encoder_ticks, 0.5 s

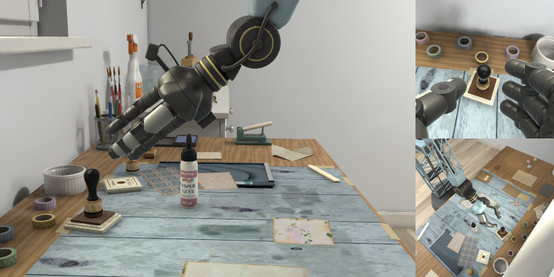R joints 25 51 8 106 151 28 -84, 879 -192 151, 78 3 -63, 5 -100 1, 46, tips 0 -36 176, 30 33 178, 0 33 178, -30 33 178. Torso joints 561. Camera 702 586 331, 4 -98 -21, -100 -4 1
2331,2631,2141,3254,3769,2363,1095,46,0,-36,176,30,33,178,0,33,178,-30,33,178,561

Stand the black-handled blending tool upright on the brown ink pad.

2362,2569,2164,3306,3752,2346,1100,46,0,-36,176,30,33,178,0,33,178,-30,33,178,560
